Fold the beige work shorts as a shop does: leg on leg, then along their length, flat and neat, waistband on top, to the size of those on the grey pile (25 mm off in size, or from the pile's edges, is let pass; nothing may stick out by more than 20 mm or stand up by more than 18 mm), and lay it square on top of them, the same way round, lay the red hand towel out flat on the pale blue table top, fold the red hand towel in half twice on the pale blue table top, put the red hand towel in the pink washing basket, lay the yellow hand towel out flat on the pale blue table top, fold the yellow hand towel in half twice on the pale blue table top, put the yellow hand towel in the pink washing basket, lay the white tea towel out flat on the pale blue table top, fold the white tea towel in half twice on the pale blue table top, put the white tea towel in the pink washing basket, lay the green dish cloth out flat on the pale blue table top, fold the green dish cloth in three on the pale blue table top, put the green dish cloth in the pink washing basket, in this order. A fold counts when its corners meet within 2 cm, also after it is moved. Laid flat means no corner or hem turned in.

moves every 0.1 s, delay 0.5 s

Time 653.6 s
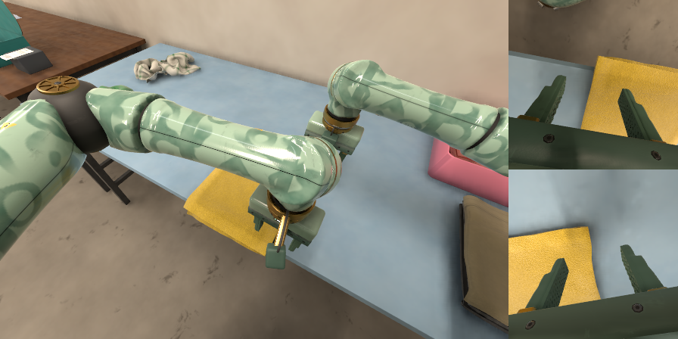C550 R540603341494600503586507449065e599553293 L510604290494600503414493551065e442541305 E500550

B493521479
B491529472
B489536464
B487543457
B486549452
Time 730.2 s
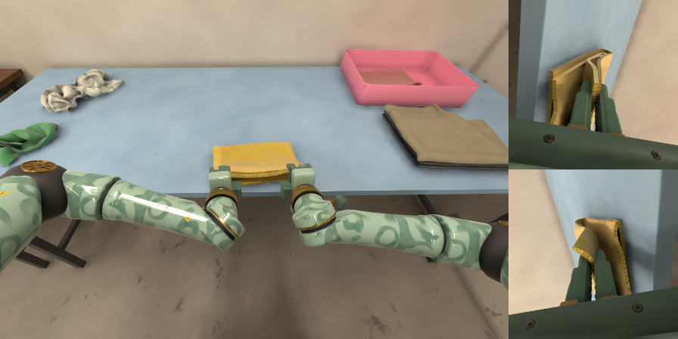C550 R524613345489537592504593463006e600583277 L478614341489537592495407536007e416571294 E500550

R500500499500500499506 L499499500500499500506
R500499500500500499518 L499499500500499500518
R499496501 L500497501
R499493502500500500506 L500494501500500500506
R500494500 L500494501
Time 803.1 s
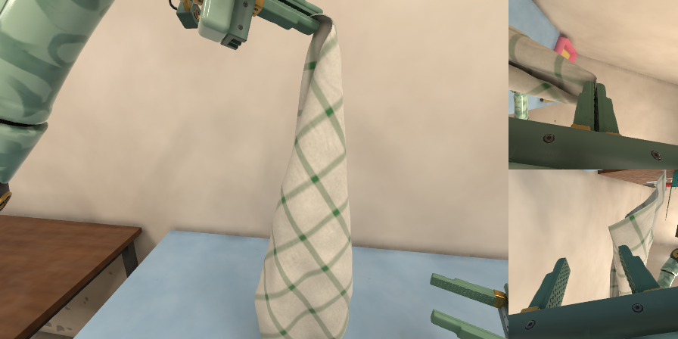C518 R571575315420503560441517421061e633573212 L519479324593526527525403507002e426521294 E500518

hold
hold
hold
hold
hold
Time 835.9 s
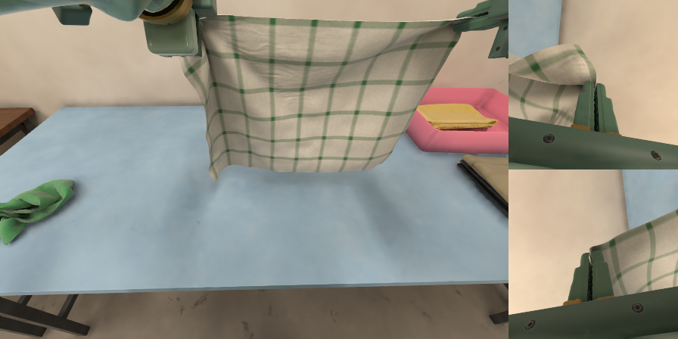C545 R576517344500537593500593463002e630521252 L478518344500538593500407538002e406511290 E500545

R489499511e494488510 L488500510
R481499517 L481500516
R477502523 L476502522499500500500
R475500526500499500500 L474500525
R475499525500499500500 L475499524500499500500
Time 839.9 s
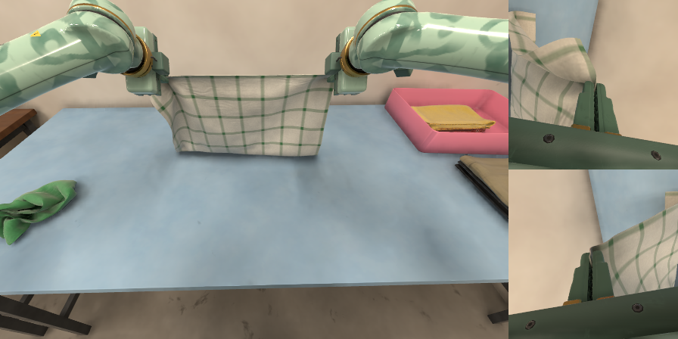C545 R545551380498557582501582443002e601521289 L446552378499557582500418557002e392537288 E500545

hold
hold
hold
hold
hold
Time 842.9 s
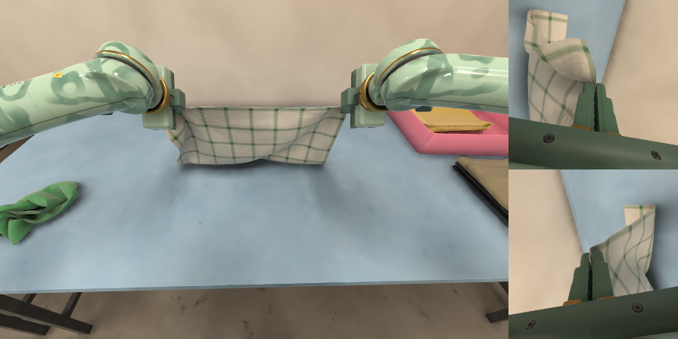C545 R554566363499565576500576435002e614526280 L456568361499564577499423564002e391541288 E500545

R510520474495500500500e510504487 L511520475495500500500
R509520474496500500500 L510520475495500500500
R509520476496500500500 L509520477496500500500
R507516480496500500500 L507516481497500500500
R505512485 L505512486
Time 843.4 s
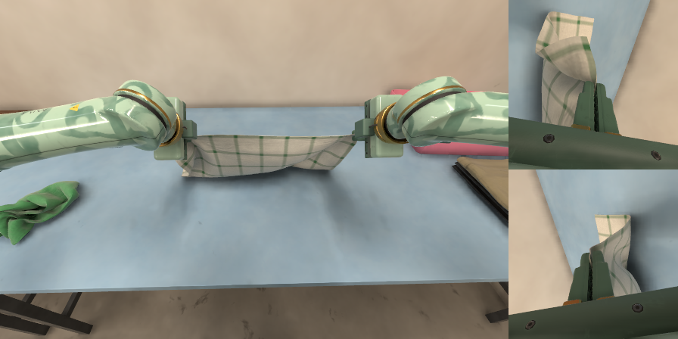C545 R560577350500570571501571430002e621530273 L461579348499569572499428569002e392544289 E500545

R503506492 L503506492498500500500
R501502497499500500500
hold
hold
hold
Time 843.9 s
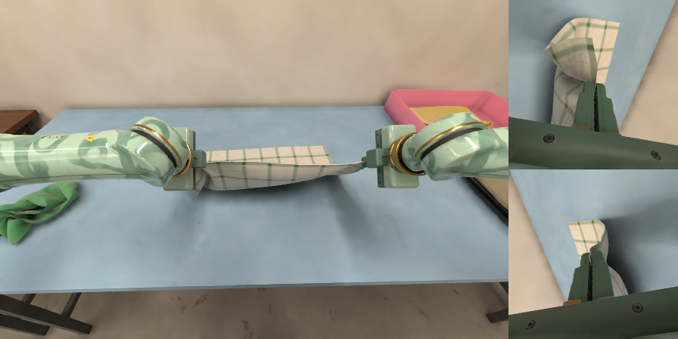C545 R564586339500574567501567426002e626533266 L466588337499574568499432573002e394547290 E500545

hold
hold
hold
L500500499
hold
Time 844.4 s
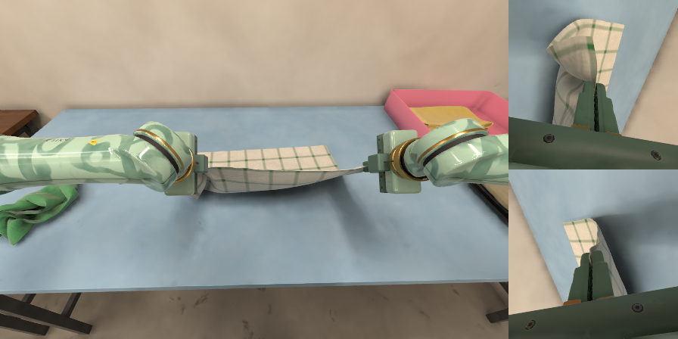C545 R564586338500575566501566425002e626533266 L466588336499574567499433574002e394547290 E500545

hold
hold
R500504495 L500504496
R501510491499500500500 L501510491499500500500
R502516486498500500500 L501516486498500500500
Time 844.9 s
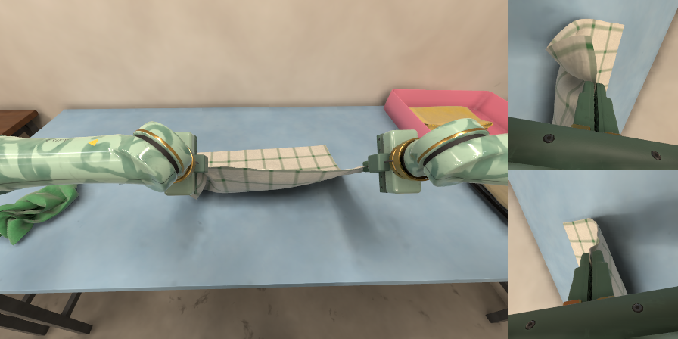C545 R564586338500575566501566425002e626533266 L466588336499574567499433574002e394547290 E500545

R501519482497500500500 L502519482497501500500
R501520479496500500500 L501521480496501500500
R502521478496500500500 L501521479496500500500
R502520478496500500500 L501520478496500500500
R501520478496500500500 L502519478496500500500
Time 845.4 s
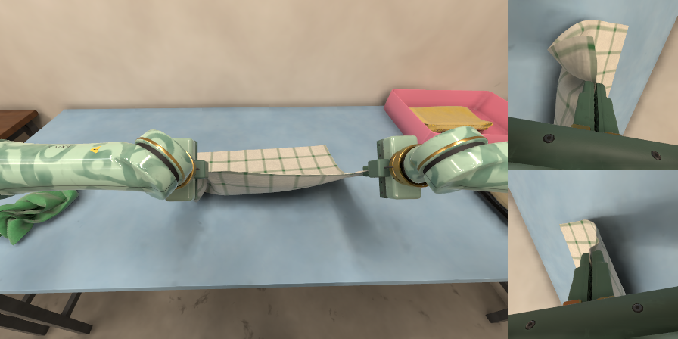C545 R564590335500576565501565424002e627535265 L466592333499575566499434575002e394549290 E500545

R501519478496500500500 L501519478496500500500
R501518478497500500500 L501519478496500500500
R500517477497500500500 L501518477497500500500
R500516478496500500500e503503495 L501516478497500500500
R500510486e501501498 L500510486
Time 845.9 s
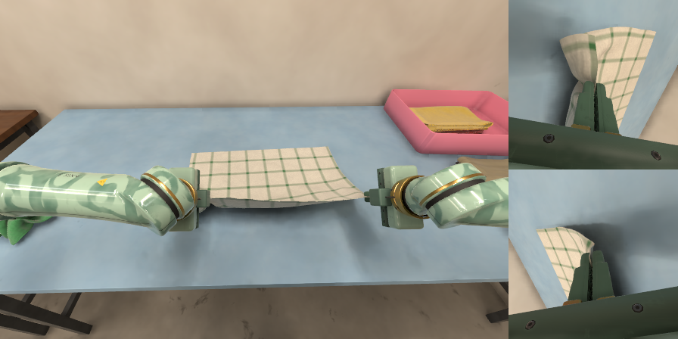C545 R565600325500579561501561421002e628539262 L467602323500579561499439579002e394554289 E500545

R500503494e501499499
L500500499499500500500
hold
hold
R500500500 L500500500
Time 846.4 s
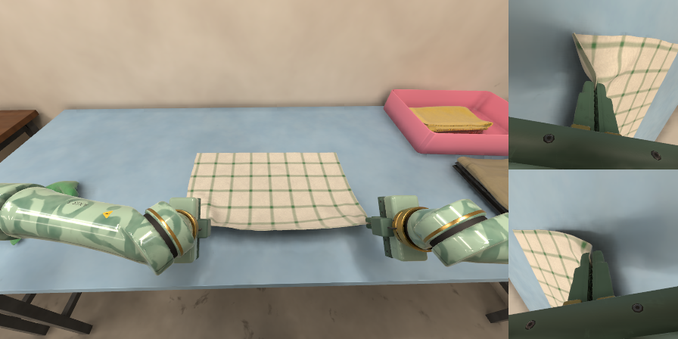C545 R565610314500583556501556417002e630543259 L467612312500582557499443582002e395560288 E500545

L500501500e500497499
R500501500e499495500 Le500495497
Re498492500 Le500493494
Re497490501 L499501499e500492492
R500500499e496488501 Le500490491
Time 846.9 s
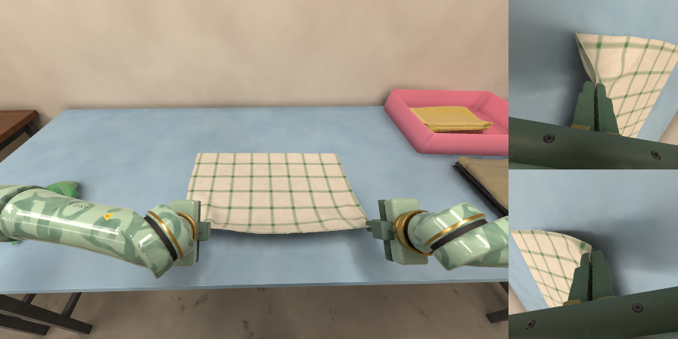C545 R565610313500583555501555417002e630542259 L467612312500583556499444583002e395560288 E500545

Re496487501 Le501490491
R500499499e496488501 L500499499e501490492
Re497490501 Le501492494
R500499499
hold
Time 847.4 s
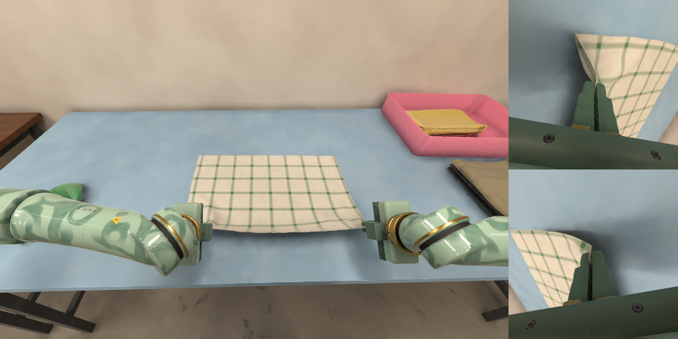C545 R566617316500583556501556417002e629545262 L467619315499583556499444583002e395563288 E500545

hold
hold
hold
hold
R500506490499500500500 L500506489499500500500
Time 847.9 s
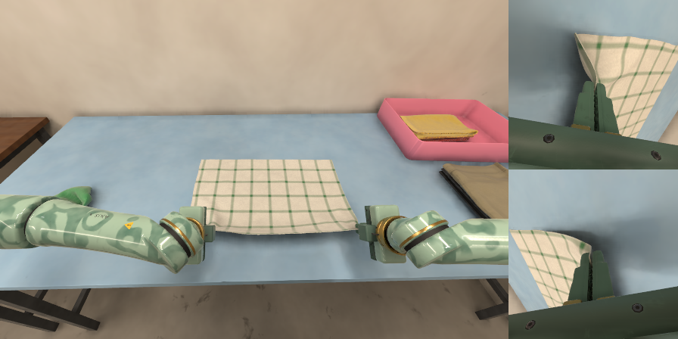C545 R565623318500583555501555417002e627547265 L467625317500583556499444583002e396565288 E500545

R500512479497500500500 L500512479497500500500
R500515474497500500500 L500515474497500500500
R500514475497500500500 L501514475496500500500
R500511479497500500500e501503496 L501512480
R500508484497500500500e501500498 L500508485498500500500
R500504491 L499504492
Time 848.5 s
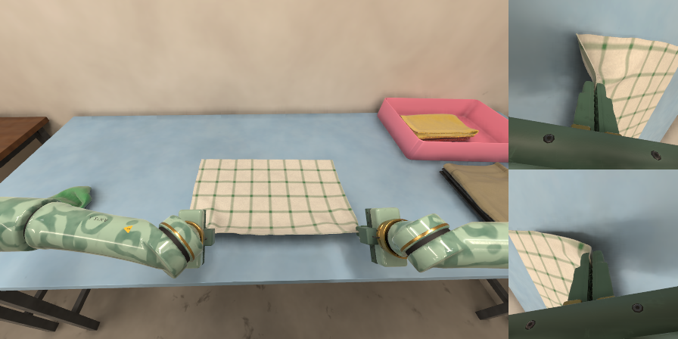C545 R565625314500584554501554416002e628548264 L467627313500584554499446584002e396567287 E500545

L499502497499500500500
hold
L500499500
hold
hold
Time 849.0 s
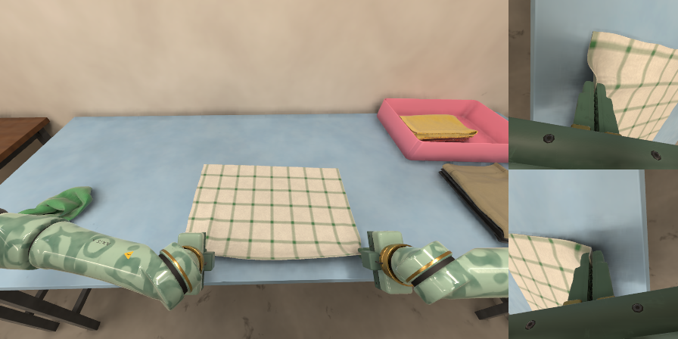C545 R566631306500587550501550413002e628550263 L467633304500586551499449586002e396572286 E500545

R499499499496500501511 L501499498496500500511
R499499497492500501524e501499498 L501498496492500500524
R500498496490499500500 L501498496490500500500
R501499495490499499513 L501498495489499500513
R500499496490500500500 L501498495489499500500
R500499495489500500513 L501499495489500500513
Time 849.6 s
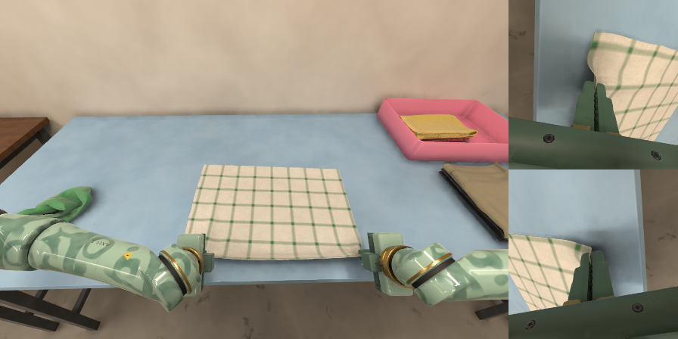C545 R566631305500587549501549413002e628550263 L467633304500587550499450587004e396571285 E500545

R500499494489500500500 L500499494489500500500
R500499493489500499513 L500499493489500500513
R500499493489500499500 L500499493489500499500
R500500493490500500500 L500500494490500499500
R500499496494500500500 L500499496
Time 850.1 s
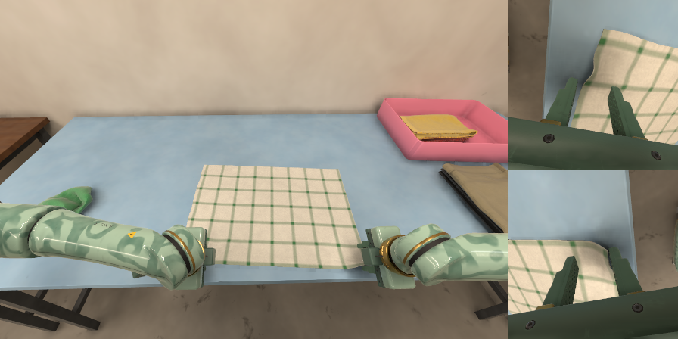C545 R565631303499594533501533406051e628548264 L468632301499594533499467594051e397568287 E500545

L500499498498500500500
hold
R500500499
hold
hold
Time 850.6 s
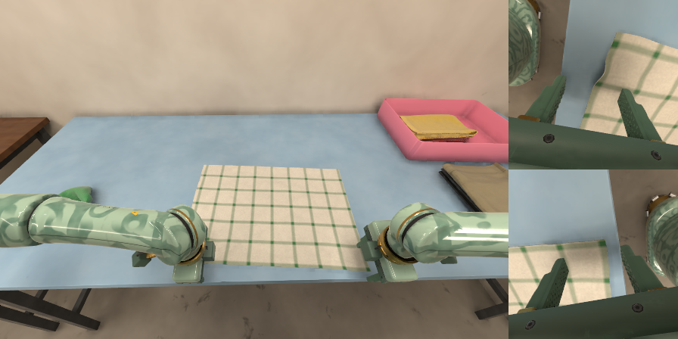C545 R565631300499599516502516401065e626546267 L468632298500599516499484599065e396565288 E500545

hold
R500501499
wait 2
R500499500
hold
R501495499499500500500 L500496498
R503488497498500500500 L498489496498500500500
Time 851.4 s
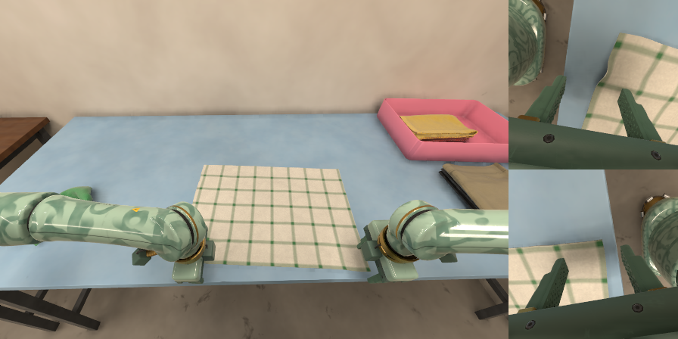C545 R565631300500599514502514401065e626546267 L468632298500599514499486599065e396565288 E500545

R504478495497500500500 L496479495497500500500
R505469495496501500500 L495470495497500500500
R506464497496501500493 L494464496497500500493
R507462499 L494462498
R506462501499500499494 L495461500499500500495
R506462502 L494461501
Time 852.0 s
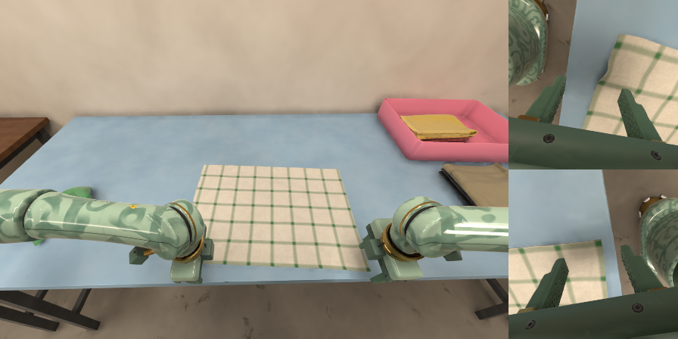C545 R567626299499599512502512401065e628544265 L467628297500599512499488599065e395562289 E500545

R506466503500500500497 L495466502
R505473503 L496473502
R503483502 L498483501
R501493501 L499493501
L499498500500500500497
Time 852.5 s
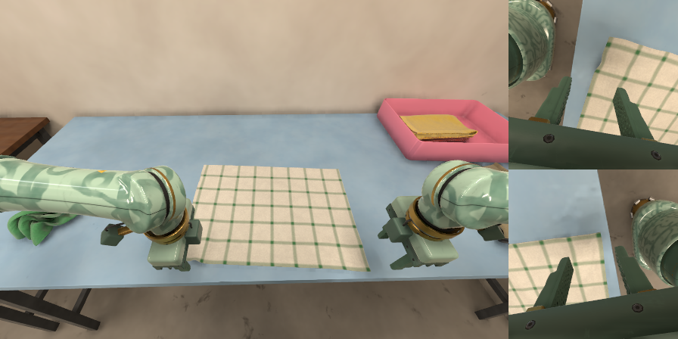C545 R569608298500600508501508400053e630538259 L464610296500600509499491600053e392550289 E500545

hold
hold
hold
hold
hold
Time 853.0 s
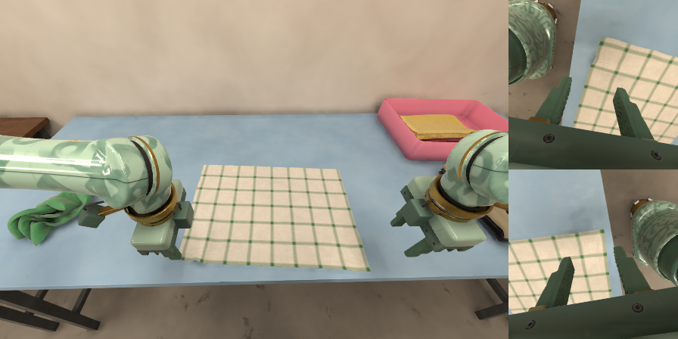C545 R571598299499600508501508400050e632534256 L462600297500600509499491600049e390541289 E500545

hold
B500496505
B500488514
L501500500 B500479525
B501471535
B502464544
B502457552
B502452558
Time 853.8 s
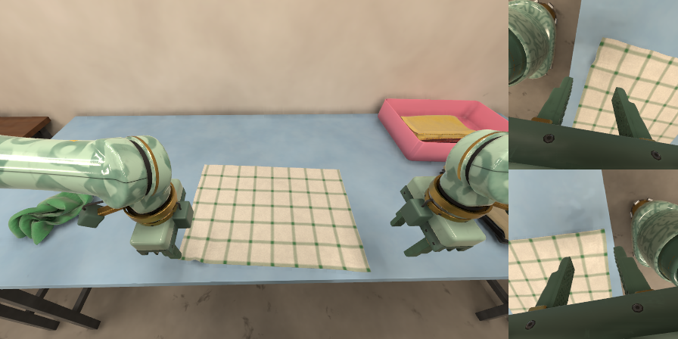C545 R571598299500600508501508400050e632534255 L462600297500600509499491600050e390541289 E500545

B503448563
B503445566
B503444569
B503444569
B503445567
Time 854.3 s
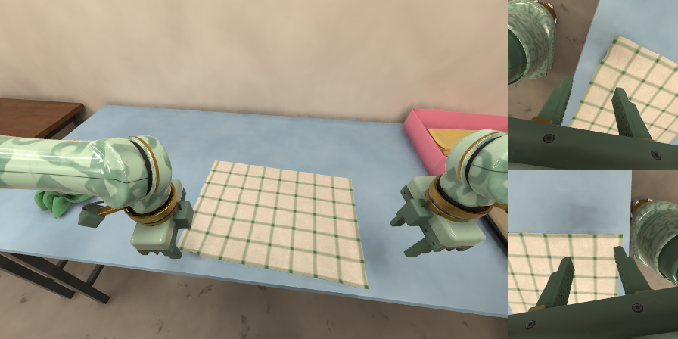C545 R571598299500600508501508400050e630534253 L462600297500600509499491600050e389541291 E500545

B503447564
B503452558
B502457552
B502463545
B501470537
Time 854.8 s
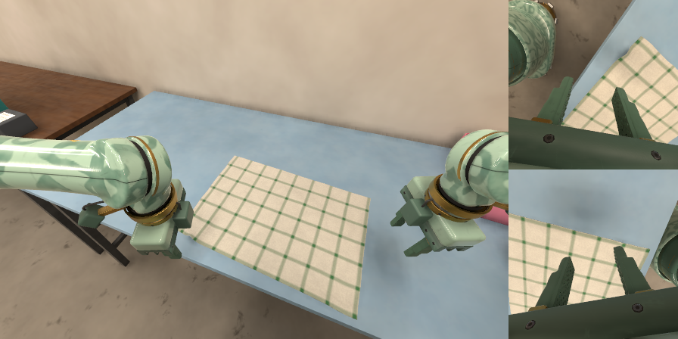C545 R571598299500600508501508400050e632534256 L462600297500600509499491600050e390541289 E500545

B500478527
B500486516
hold
hold
hold
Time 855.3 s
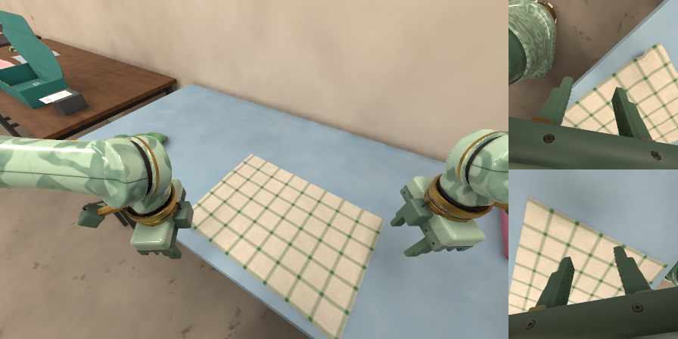C545 R571599299499600508501508400050e631534256 L462600297499600509499491600050e390541289 E500545

hold
hold
hold
hold
R496502507500497500500 L503502500500497500500
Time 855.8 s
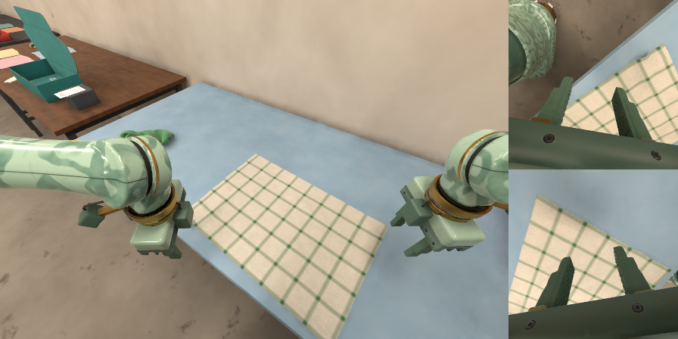C545 R571598299500600508501508400050e632534256 L462600297500600509499491600050e390541289 E500545

R492505516499494500500 L508505501500494500500
R488509525499490499500 L513508503499490499500
R485510532499487499500 L516510504498487499500
R483511535499485500500 L518511503499485499500
R483511536499486500500 L518511503499486499500
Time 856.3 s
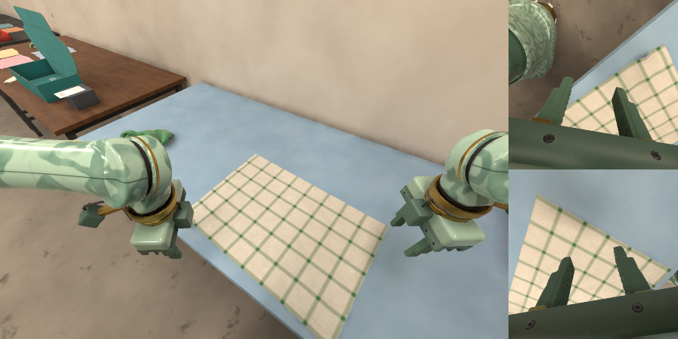C545 R571599300499600509503509400050e631534257 L463600297499600509497491600050e391541289 E500545

R483512536499486500500 L518511503499486499500
R482512536499485499500 L518511503499486499500
R483511535499485499500 L518511503499486499500
R483511535499486500500 L518510503499486499500
R483511536499486500500 L518511503499485499500
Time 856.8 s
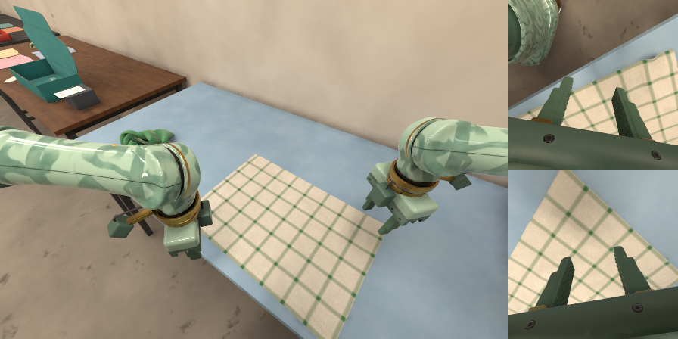C545 R563604317499600506525506403050e622534274 L471606299499600506474493596050e399543295 E500545

R483511536499485500500 L518511503499485499500
R483511535499485499500e468509522 L518511503499486498500
R483512535500486499500e466510521 L518510503499486498500
R483512536500486499500 L518511503499486499500
R484511535499486500500 L517511503499487499500
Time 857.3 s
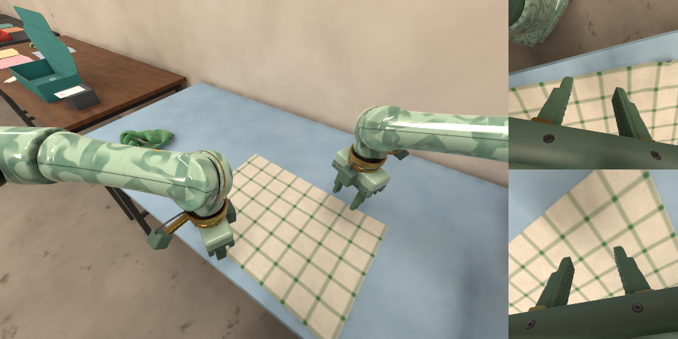C545 R555610334499600503547503412050e611538286 L480611301498600504452496588050e408545299 E500545

R487508528499488500500 L514508503499489499500
R490506520500492500500 L510505501499492499500
R495502511501496499500 L506503500500496500500
R499501503501498500500
hold
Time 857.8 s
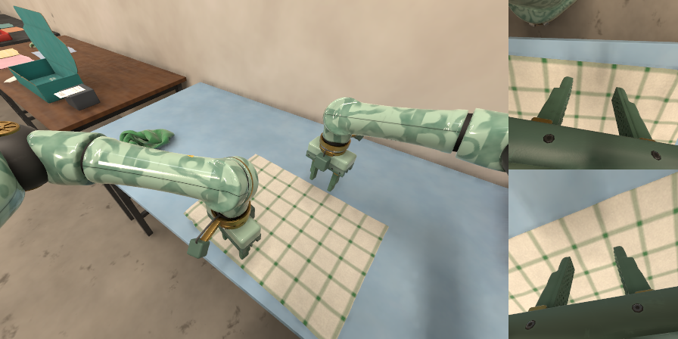C545 R545617355500600500571500429050e588546300 L490618302499600501429499571050e419549302 E500545

hold
hold
hold
R500498500
R500498501
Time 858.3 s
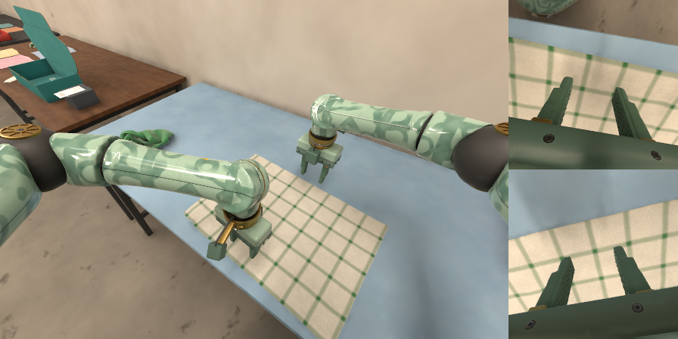C545 R542619360500600500576500435050e581548302 L493620303500600500424500565050e422550303 E500545

hold
hold
hold
R500504500 L500504499
R499510501 L501510499e500512498
R499518502 L502518499
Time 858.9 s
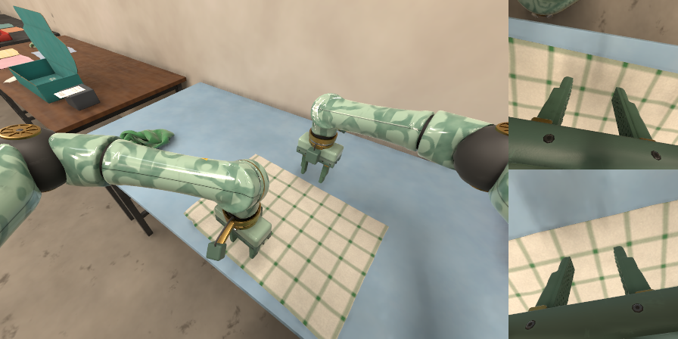C545 R542618361500600500576500435050e581548302 L493620303500600500424500565050e422550303 E500545

R499522502500500499500 L502522499
R500524502 L502524498500499500500
R499523502 L502523498
R499519502 L501520499
R499514501 L501514499
R500507501 L500507499
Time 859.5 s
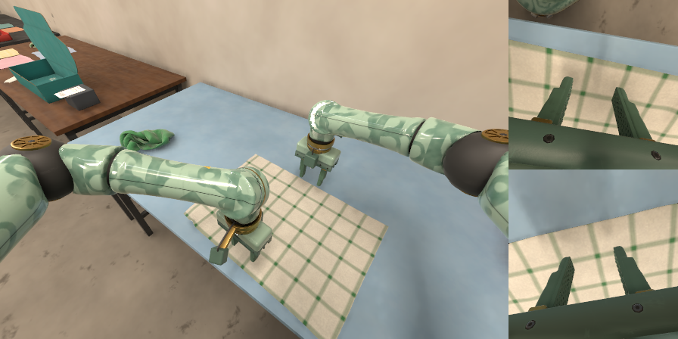C545 R542625362500600500576500435050e578553302 L494627303500600500424500565050e423556302 E500545

hold
hold
L500499500
hold
hold
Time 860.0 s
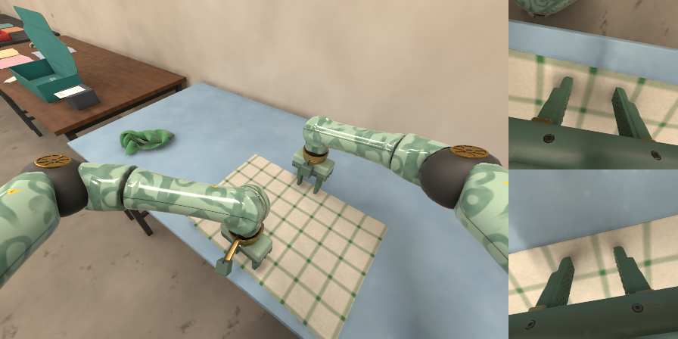C545 R542634363501600500576499435050e574558302 L495636302500600500423500564050e424562301 E500545

R500500499 L500500499
R500501499 L500501499
R500503499 L500502499
R500503500 L500502500
R500503500 L500502500
L500503500
R500503499
L500502500500500500500
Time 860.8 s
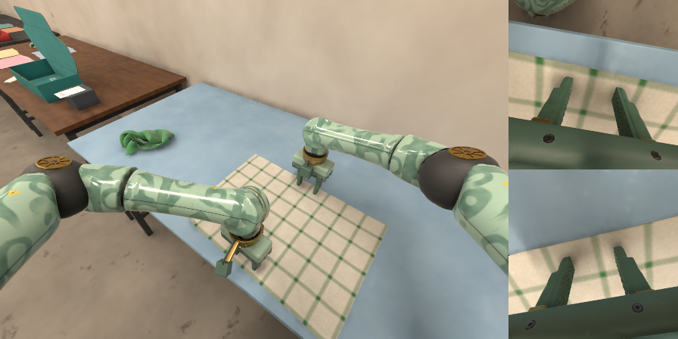C545 R542635363501600500576500435050e574559302 L495636302500600500423500564050e424563301 E500545

hold
hold
hold
hold
hold
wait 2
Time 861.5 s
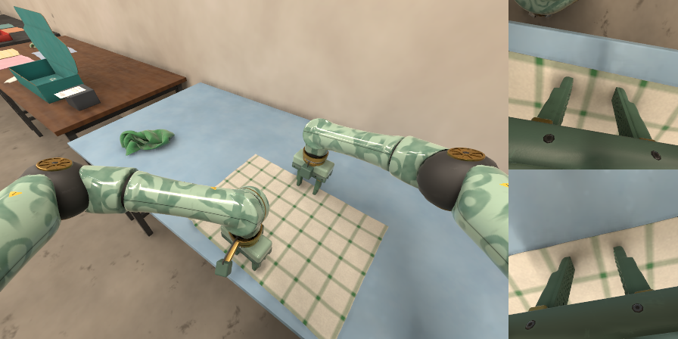C545 R542635363500600501576500435049e574559302 L495637303501600500424501565049e424563301 E500545

hold
R500503499500500500500 L500502500500500500500
R500503500501500501500 L500502500499500499500
R500503500501500502500 L500502499498500498500
hold
R500503499500500500496 L500502500500500499496
L500502500500500500500
hold
L501502499
R500503499499500500496 L501502499499500499496
hold
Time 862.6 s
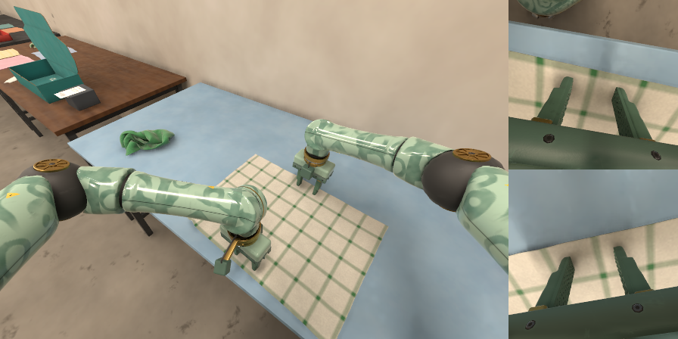C545 R542635363498600502576503435048e575559302 L495636303502600498424503565050e423563301 E500545

R500503499500500500497
R500503499500500500490
R500503499500500500497 L500503499500500500495
R500503499499500500505
L500502499
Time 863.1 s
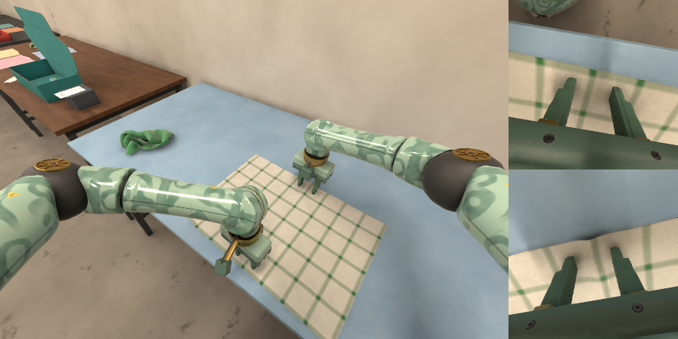C545 R542635363499600502576502435042e575559302 L495637303502600498424503565042e423563301 E500545

hold
R500503499500500500496 L500502499499500499496
hold
hold
hold
